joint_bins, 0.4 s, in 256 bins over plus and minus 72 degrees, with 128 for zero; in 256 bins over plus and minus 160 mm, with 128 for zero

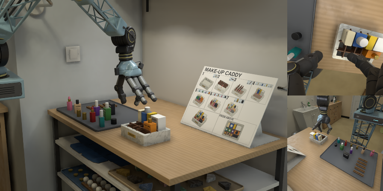R joints 72 50 65 118 -65 53 105, 595 -238 150, 6 -6 -100, 26 -96 8, 58, tips 0 -42 176, 30 120 161, 0 39 178, -30 122 160. Torso joints 531. Camera -156 -1680 544, 48 85 -22, 87 -50 -1

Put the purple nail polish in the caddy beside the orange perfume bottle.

118 122 132 142 120 120 140 97 128 128 128 128 127 129 128 128 128 128 127 129 127
